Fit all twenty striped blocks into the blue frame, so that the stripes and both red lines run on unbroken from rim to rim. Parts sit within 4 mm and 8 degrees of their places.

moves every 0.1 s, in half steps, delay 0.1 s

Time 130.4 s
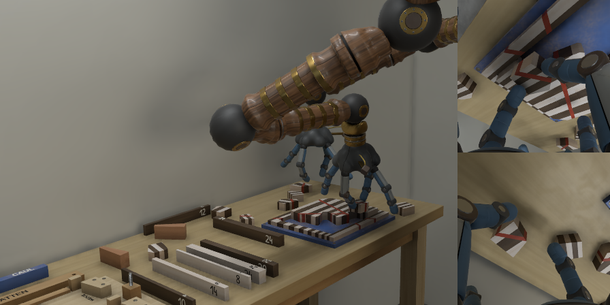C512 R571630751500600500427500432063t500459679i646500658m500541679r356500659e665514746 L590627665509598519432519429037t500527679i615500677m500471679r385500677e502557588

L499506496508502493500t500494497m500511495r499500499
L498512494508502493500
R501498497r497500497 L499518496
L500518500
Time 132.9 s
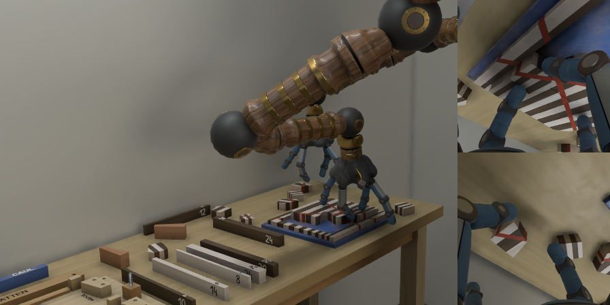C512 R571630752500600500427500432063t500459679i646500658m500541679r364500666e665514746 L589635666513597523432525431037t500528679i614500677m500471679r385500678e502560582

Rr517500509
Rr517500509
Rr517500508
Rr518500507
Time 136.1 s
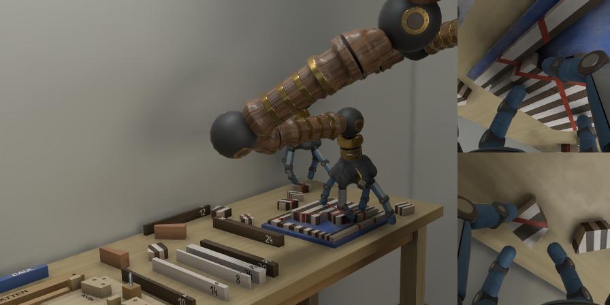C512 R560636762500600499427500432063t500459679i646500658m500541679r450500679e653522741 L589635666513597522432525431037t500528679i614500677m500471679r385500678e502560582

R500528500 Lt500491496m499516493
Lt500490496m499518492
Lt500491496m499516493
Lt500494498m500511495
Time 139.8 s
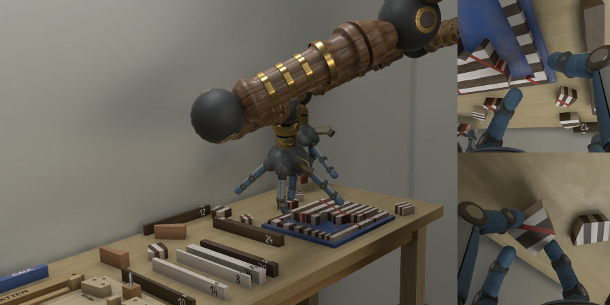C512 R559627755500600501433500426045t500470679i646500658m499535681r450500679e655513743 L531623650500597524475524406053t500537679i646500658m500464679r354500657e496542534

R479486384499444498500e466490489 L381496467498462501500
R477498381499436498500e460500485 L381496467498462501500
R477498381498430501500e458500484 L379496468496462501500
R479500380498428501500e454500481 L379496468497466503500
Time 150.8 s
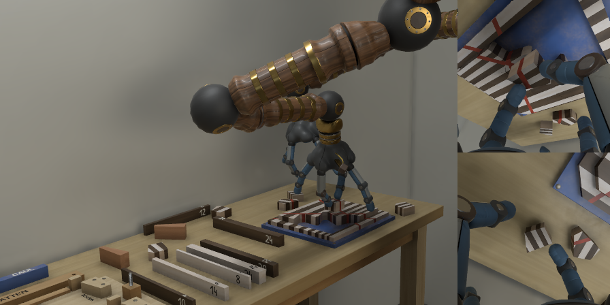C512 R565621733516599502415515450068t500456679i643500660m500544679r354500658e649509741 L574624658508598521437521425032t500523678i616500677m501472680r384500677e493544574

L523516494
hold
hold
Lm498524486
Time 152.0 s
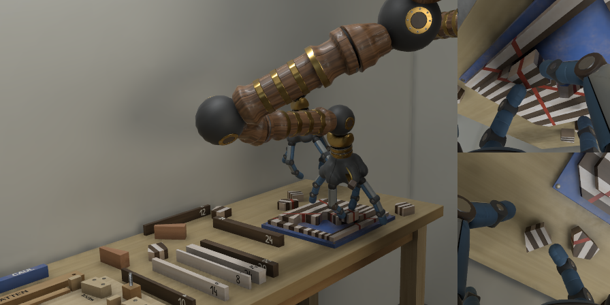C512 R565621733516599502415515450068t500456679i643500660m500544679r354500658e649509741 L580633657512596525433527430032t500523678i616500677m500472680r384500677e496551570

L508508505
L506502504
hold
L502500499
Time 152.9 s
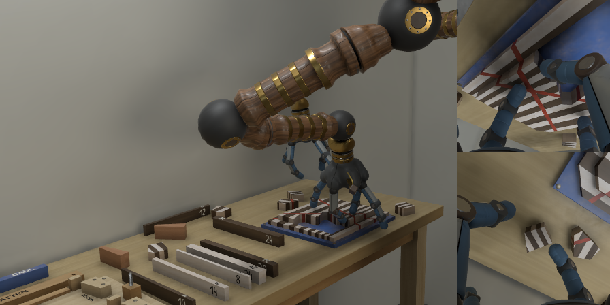C512 R565621733516599502415515450068t500456679i643500660m500544679r354500658e649509741 L581635657512596525433526430033t500525679i616500677m500472679r384500677e496552571

Lt500502500m500497500
Lt500502500m500497500
Lt500507499i506500498m500494500r495500497
L501496497t500509500i518500491m500494500r483500491
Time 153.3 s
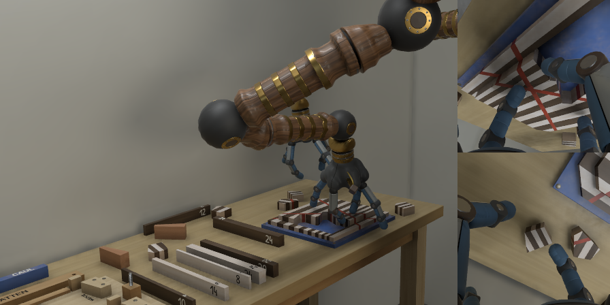C512 R565621733516599502415515450068t500456679i643500660m500544679r354500658e649509741 L581635658511596526433526430038t500527679i616500677m500470679r384500677e496552572

L501490497i520500488r480500488
L502474499i520500487r481500488
L498460501t500501500i513500490r485500489
L473452508498506501500i509500492r489500492
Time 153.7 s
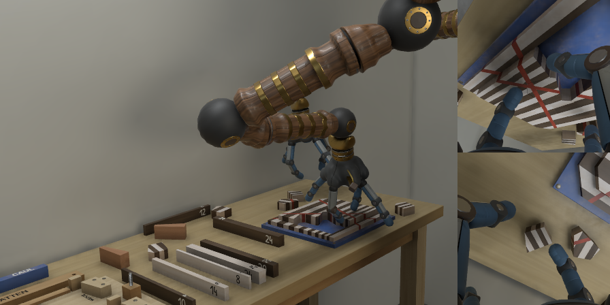C512 R565621733516599502415515450068t500456679i643500660m500544679r354500658e649509741 L581633658511596526433526430051t500535679i635500666m500465679r366500666e496551572

L442452517494516502500i504500496
L412466526491526505500
L393486533490534508500i508500493r499500499
L387494535491540510500i505500496r498500498
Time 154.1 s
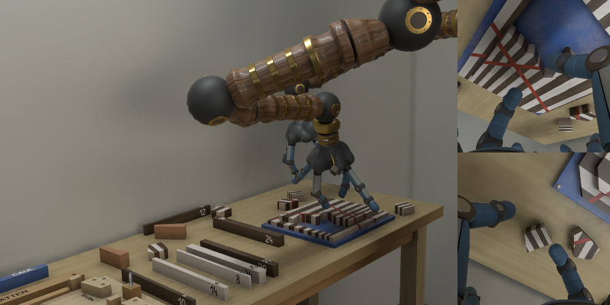C512 R565621733516599502415515450068t500456679i643500660m500544679r354500658e649509741 L565623662512597519423521440052t500535679i641500662m500464679r356500659e488531573

L387494535490544512500i505500496
L387494535491546516500e490418542
L389494535492550518500r497500497e495430544
L391494534492552518500
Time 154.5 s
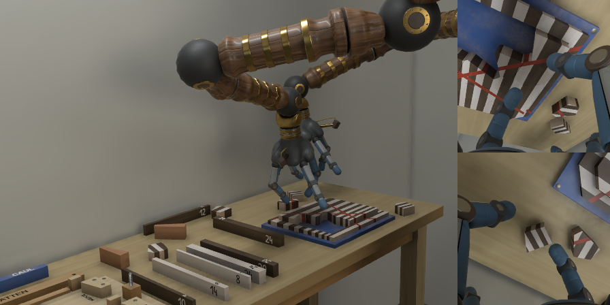C512 R565621733516599502415515450068t500456679i643500660m500544679r354500658e649509741 L543623669508599510407511465052t500535679i645500658m500464679r356500660e486517579

R499498496 L390494532494552519500i502500498
R481500477 L388494531497552520500
R460504455e450514476 L390496532497550520500e502468529
R440508437e429518464 L388496533499546520500e505474524
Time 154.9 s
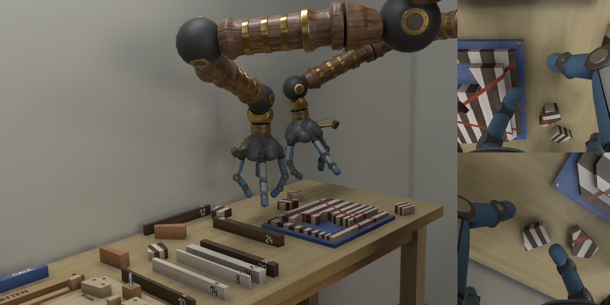C512 R562621730516599502415515450068t500456679i643500660m500544679r354500658e644510739 L514622677496600504401495509052t500535679i644500659m500464679r356500660e486505586

R428512426e421522454 L388496531502542518500e500484513
R431524428e422532450 L393496527504538516500e501494508
R444532440e433536452 L403496525503532514500e501500508
R470540464e455536465 L427496521503522509500
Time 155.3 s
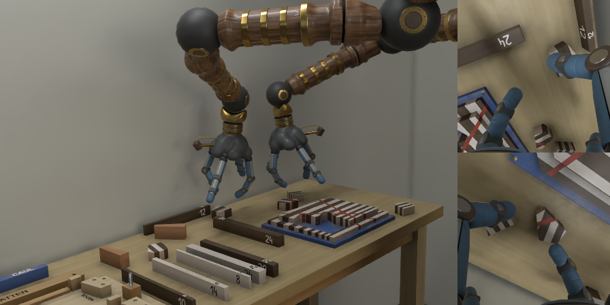C512 R548625716517599502415516450068t500456679i643500660m500544679r354500658e631514732 L492621683487599506408485537052t500535679i644500659m500464679r356500660e486502587

R491540488 L451496516503512508500
R503524501 L477496508
R505504502
L504498499501500502500
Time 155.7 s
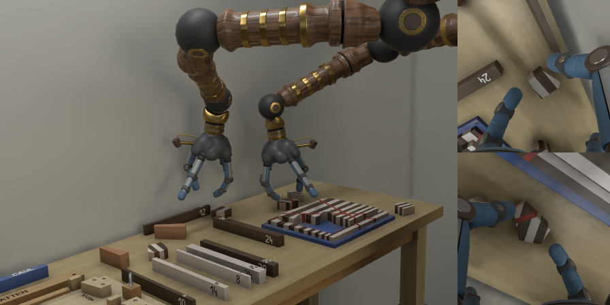C512 R543633712517599502415516450068t500456679i643500660m500544679r354500658e626519727 L479621687483598509414480547052t500536679i644500659m500464679r356500660e486502588

hold
R504502499t500504499i503500497m500498500
R504524499500498500500t500506499m500495500
R506542498t500506500
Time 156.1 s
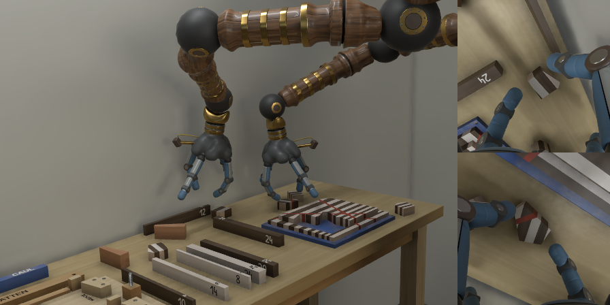C512 R544633712516599503415515450066t500458679i643500660m500543679r354500658e626521727 L479621687482598510414480547052t500536679i644500659m500464679r356500660e486502588

R505530496500498500500t500504500i503500497m500495500
Rt500504500m500495500
R499498498t500505500m500495500
Rm500495500
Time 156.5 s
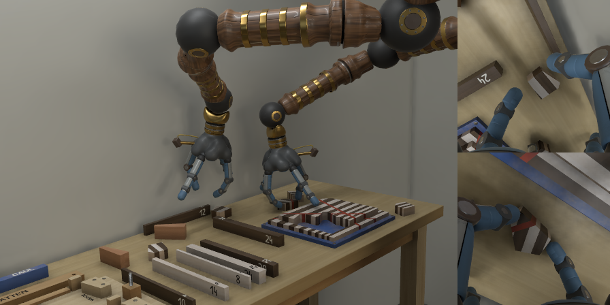C512 R544639711517599503416516449054t500464679i642500661m500537679r354500658e625524726 L479621687482598510414480547052t500536679i644500659m500464679r356500660e486502588

R502498499t500504500m500495500
Rt500501500m500495500
Rt500505498i503500497m500493497r501500501
Rt500511495i499500501m500486493r505500504
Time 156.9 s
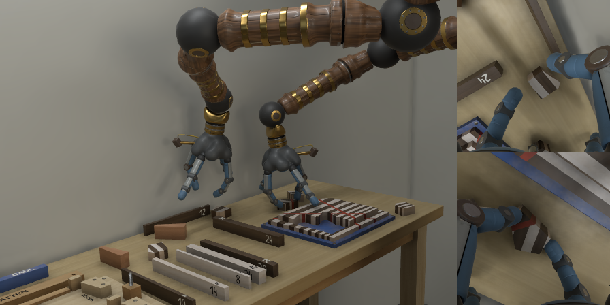C512 R544639711517599503416516449049t500466679i642500661m500534680r354500658e625524726 L479621687482598510414480546052t500536679i644500659m500464679r356500660e486502588

Rt500516492i495500504m500480489r509500507
Ri493500506m500481491r508500507
Rt500516492i492500506r508500506
R504498499t500516493i493500505r508500506
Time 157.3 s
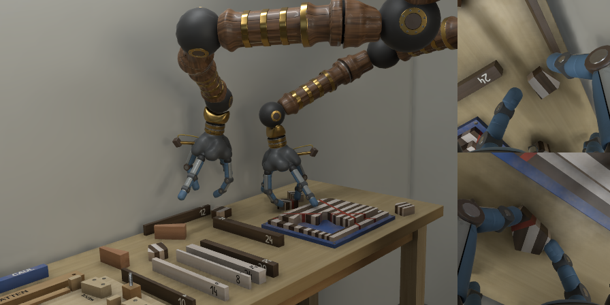C512 R544639711517599503416516449047t500466679i635500667m501533678r363500665e625524726 L479621687482598510414480546052t500536679i644500659m500464679r356500660e486502588

R504496499i495500504r508500506
R504486499r508500505
R505456496500498500500e502474506
R510430486500492500500e507454512
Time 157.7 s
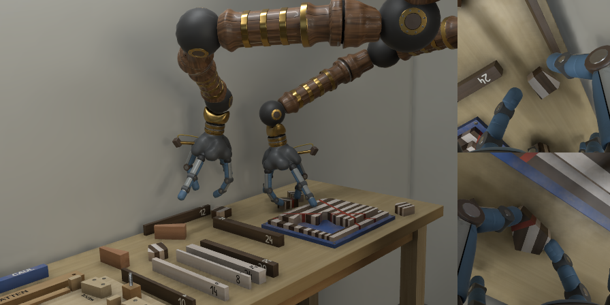C512 R544635711517599503416516448047t500466679i630500671m501533678r373500672e626521727 L479621687482598510414480546052t500536679i644500659m500464679r356500660e486502588

R529430451500466500500t500517492i499500501m498482492r504500502e510452515
R549450414500438500500r506500503e509456514
R554474399500422500500e502468506
R556490398499414498500r505500502e492480496
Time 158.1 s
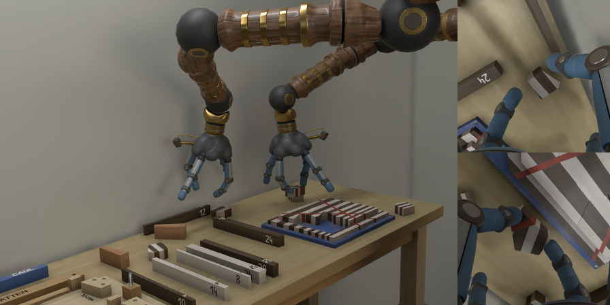C512 R552624695513599510444515419047t500466679i628500672m500533678r378500675e628510730 L479621687482598510414480546052t500536679i644500659m500464679r356500660e486502588

R555498401499410498500i501500499r504500502e486482492
R556502403499412498500r504500502e483484489
R557502400499418498500e477490483
R556504403499428498500e473496480
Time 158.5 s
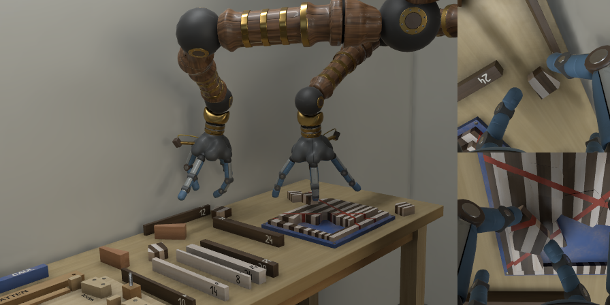C512 R564624674505599516507516402047t500466679i624500674m500533678r383500677e625505728 L479621687482598510414480547052t500536679i644500659m500464679r356500660e486502588

R543514426499452498500e476508481
R526522456499476498500e482512485 L502498499
R512514481498492501500e493512494
R506504493
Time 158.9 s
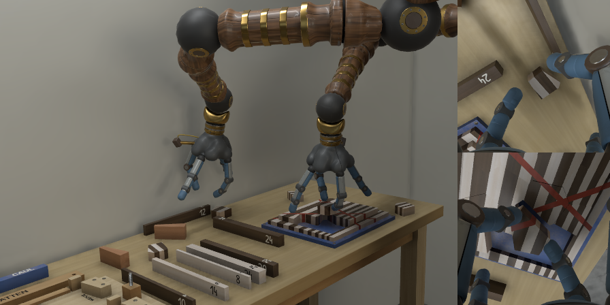C512 R570627662501598517531516406047t500466679i624500674m500533678r383500677e621506725 L479621687482598510414480546052t500536679i644500659m500464679r356500660e486502588

hold
R503498501
hold
hold
Ri504500498m500482493r497500498
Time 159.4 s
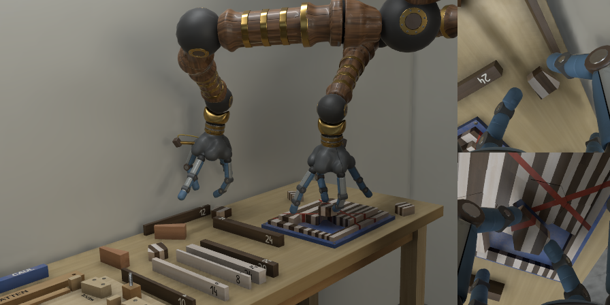C512 R570627662501599517531516406047t500466679i624500674m500533678r383500677e621507725 L479621687482598510414480546052t500536679i644500659m500464679r356500660e486502588

hold
hold
Ri503500498r496500497
Ri503500498m499481492r496500497
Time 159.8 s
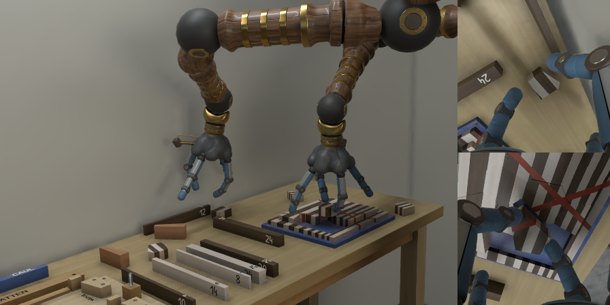C512 R570627662501599517531516406047t500467679i628500672m500534679r380500675e621507725 L479621687482598510414480546052t500536679i644500659m500464679r356500660e486502588

Ri503500498r495500497
Ri503500498r493500496
Ri503500498r493500496
hold
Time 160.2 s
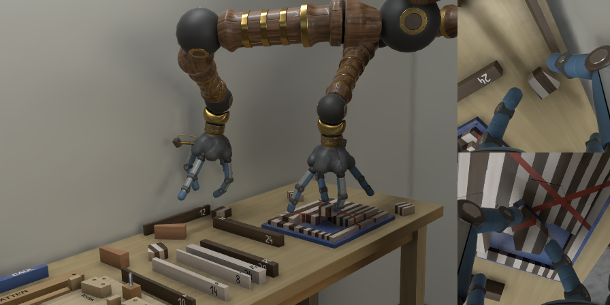C512 R570627662501599517531516406047t500467679i631500670m500534679r373500671e621507725 L479621687482598510414480546052t500536679i644500659m500464679r356500660e486502588

hold
R502500499503500501500
R503504501504500500500
R503514501
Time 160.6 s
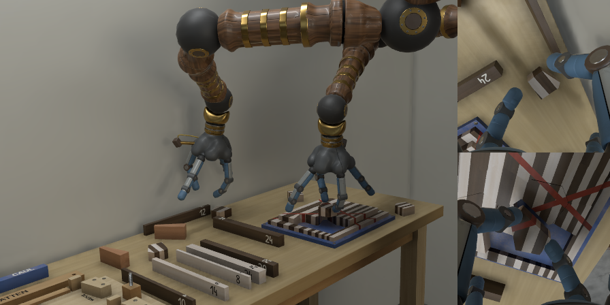C512 R570628662501598518530517406047t500467679i633500669m500534679r371500669e621507725 L479621687482598510414480546052t500536679i644500659m500464679r356500660e486502588

R502522499
R504526499
R504524500
R505518507
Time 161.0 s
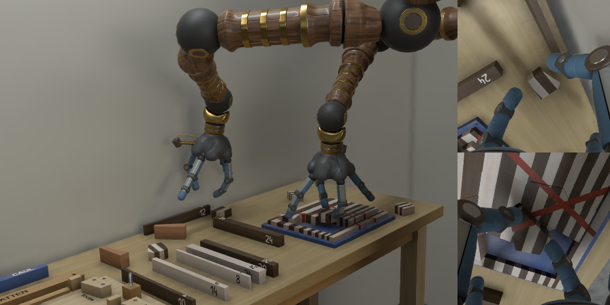C512 R570634663501598519530517406047t500467679i633500669m500534679r371500669e620512723 L479621687482598510414480546052t500536679i644500659m500464679r356500660e486502588

R504508511
R503502508
hold
R503498501
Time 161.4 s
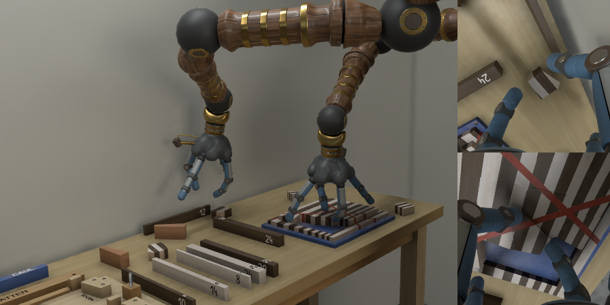C512 R570635664501598518531517406047t500467679i633500669m500534679r371500669e620512724 L479621687482598510414480546052t500536679i644500659m500464679r356500660e486502588

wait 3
Rt500508496i502500499m500490496r498500498 L524502519
Rt500499500i501500500m500499500r500501500 L544510539
Ri499500500m500501500r501500500 L552528547e517526558
Rt500498500m500502500r501500501 L546540545e519534557
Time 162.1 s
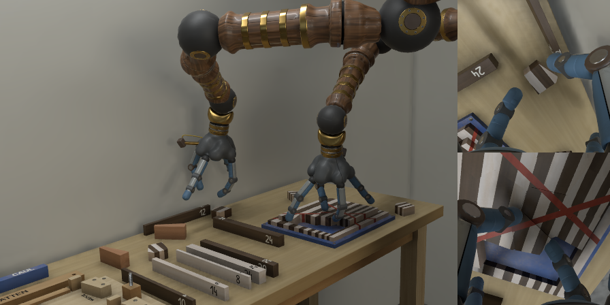C512 R570635664501598518531517406048t500467679i633500669m500535679r370500668e621512724 L485623692482598510414480546052t500536679i644500659m500464679r356500660e488505595

Rt500497500 L532544529e516538543
Rt500496500i498500502m500502499 L514540508
R501492497t500493500i505500497m500506499r493500496 L504520499
R503488497i510500493m500506499r488500493
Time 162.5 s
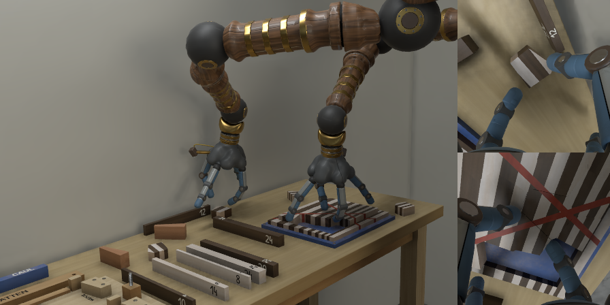C512 R570635665501598519531517406055t500463679i632500669m500538679r371500669e620512724 L490633697482598509414480546052t500536679i644500659m500464679r356500660e490511601

R504474499i509500493m500504500r487500492
R508462504500502500500i509500492m500501501r491500493e508472510
R531456514501514502500i505500496r495500496e526466524
R558456523499528503500i505500496r496500497e548474538 L502498499
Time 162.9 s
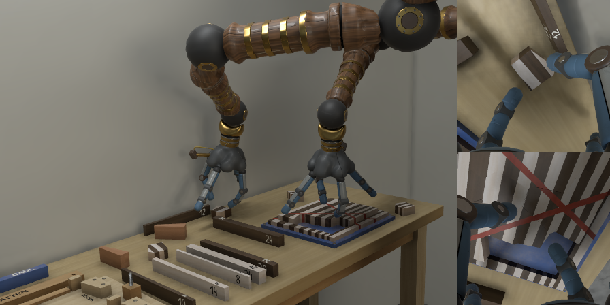C512 R570630665501598519530517406065t500458679i640500663m500542678r357500661e621508725 L490633697482598510414480546052t500536679i644500659m500464679r356500660e490511600

R583472535500548504500i505500496r497500497e569488549
R599490542500566504500i504500496r497500497
R601498544502574506500
R598500541502576506500i502500498
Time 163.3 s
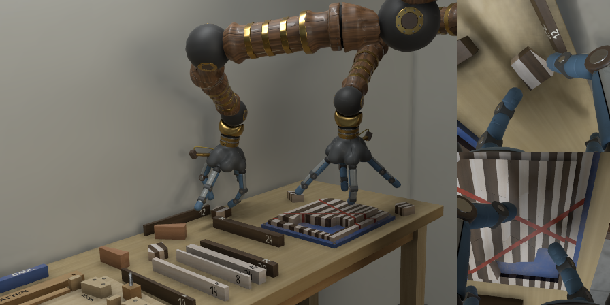C512 R587623672504598517495518402064t500458679i644500659m500542679r355500659e636505735 L490632697482598510414480546052t500536679i644500659m500464679r356500660e490511600

R594500540504578505500i504500496e599520542
R592500541503578503500e600516535
R596500541505578502500e607518531
R599504542505576502500i503500497e616518525
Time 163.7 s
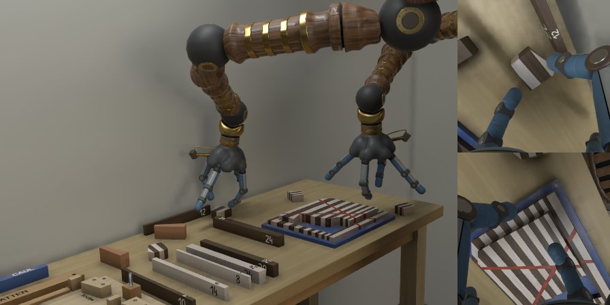C512 R608623681509598515439518422064t500458679i643500660m500542679r354500658e659510745 L490633697482598510414480546052t500536679i644500659m500464679r356500660e490511600

R596514541505564502500e613516518
R583526535504550500500
R550538520502528499500i503500497
R517540506502510499500
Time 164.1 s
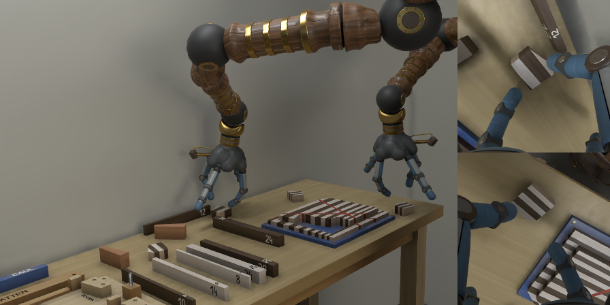C512 R630628691514598513408518464064t500458679i642500661m500542679r354500658e686516749 L490632697482598510414480546052t500536679i644500659m500464679r356500660e490511600

R503524501
R501508497i503500497
hold
Ri503500497
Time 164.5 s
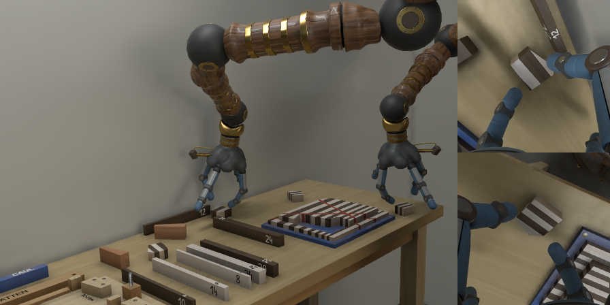C512 R630633691515598513408519466064t500458679i641500662m500542679r354500658e686519748 L490633697482598510414480546052t500536679i644500659m500464679r356500660e490511600

Ri503500497
Ri503500497
Ri503500497 L502512499t500495500i502500498m500506500r498500498
Ri503500497 L499536498
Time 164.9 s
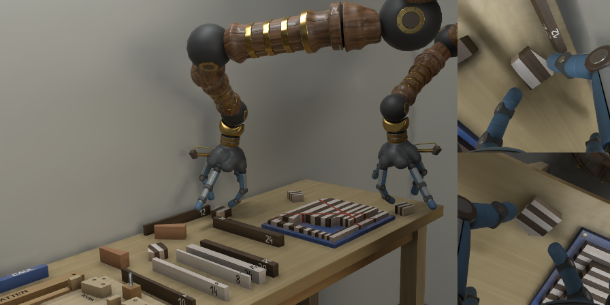C512 R631632691515598513408519466064t500458679i638500664m500542679r354500658e686519748 L490633697482598510414480546052t500535679i644500659m500464679r356500660e490512601

Ri504500496 L501540497t500495500m500506500
L503520497t500495500m500506500
Ri506500495 Lt500495500m500506500
Lt500499500m500506500
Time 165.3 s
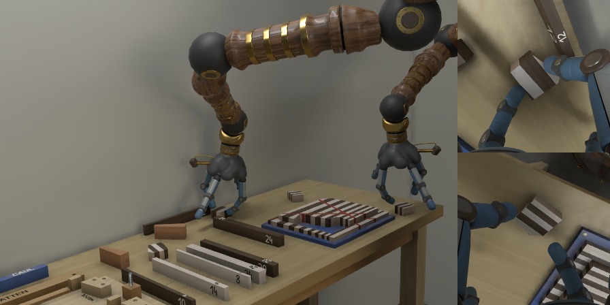C512 R630632691515598513408519466064t500458679i637500666m500542679r354500658e686519748 L490639697482598510414480547039t500529679i643500660m500471680r357500661e491516601

Lt500497498i502500498m500506497
Ri505500496 Lt500494496i499500500m500509494r500500499
Ri505500496 Lt500491496i497500502m500511494r502500502
Ri505500496 L502498499t500491497i497500503m499510496r504500503
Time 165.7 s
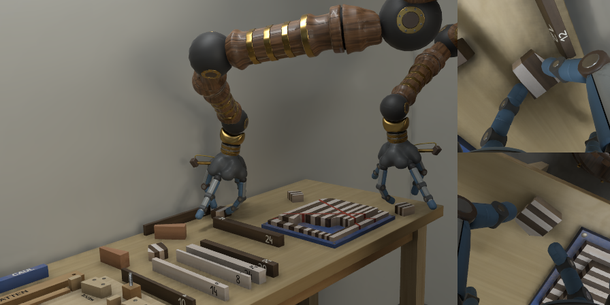C512 R631632691515598513408519466064t500458679i640500663m500542679r354500658e686519748 L490639697482598510414480546032t500527678i642500661m500476678r358500661e491516601

Ri505500496 Lt500490497i498500501m499511496r503500502
Lt500489496i499500500m499512495r503500502
Lt500489495i498500502m499514494r501500500
Ri502500498 L501496497t500487494i492500505m499515493r499500499
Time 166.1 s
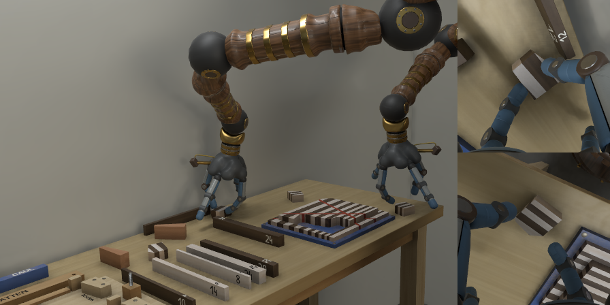C512 R631632691515598513408519466064t500458679i645500659m500542679r354500658e686519748 L490639697482598510414480546031t500527679i636500666m501476678r367500668e491516601

L503474497t500486493m499516492r498500499
L505440496e493462494
L528426483500502500500t500485492i492500504m499518491r498500499e490446485
L566436461500504500500t500484492i492500505m499519490r501500500e488448474
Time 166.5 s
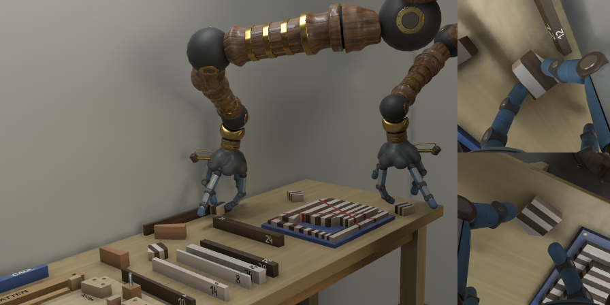C512 R630633691515598513408519466064t500458679i644500659m500542679r354500658e686519748 L490633697482598510414480546031t500526679i629500670m501476678r369500669e490511600

L591458441500506500500i491500505r502500502e490464474
L604482434498508501500i492500504e492482479
Re496496500 L607496431497508499500t500484491i496500502r499500499e495496487
L609502432497510499500i497500501r501500500e497502491
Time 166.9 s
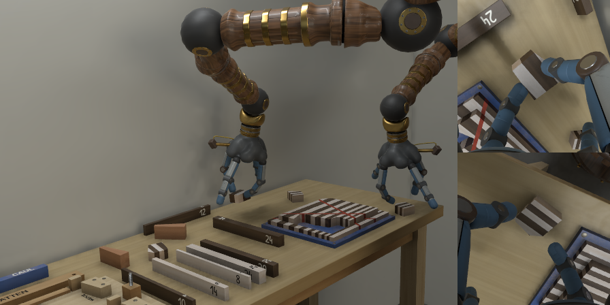C512 R631633691515598513408518466064t500458679i644500659m500542679r354500658e686519749 L511624684482598511417479551030t500526679i618500676m501477678r371500671e487502592

L609500432500510500500i498500501r504500502e500506496
L610504429499508498500r505500503e500514500
L607500433499508498500r506500503e503518508
L604506434497508499500
